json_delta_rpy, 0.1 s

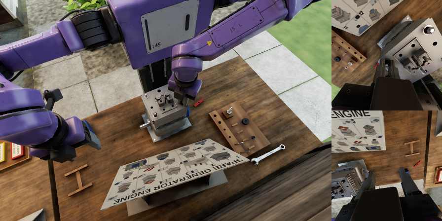R 390 -382 1126, 0 0 -100, -1 -100 0, 60. L 324 -47 1020, 0 0 -100, -80 -59 -1, 12. Base. Camera 582 -217 1539, -43 16 -89, 43 90 -4

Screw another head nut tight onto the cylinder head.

{"left": {"position": {"x": 0.1, "y": -0.7, "z": 0.0}, "rotation": {"roll": 0.0, "pitch": -0.4, "yaw": -12.1}, "grip": 0.00}}
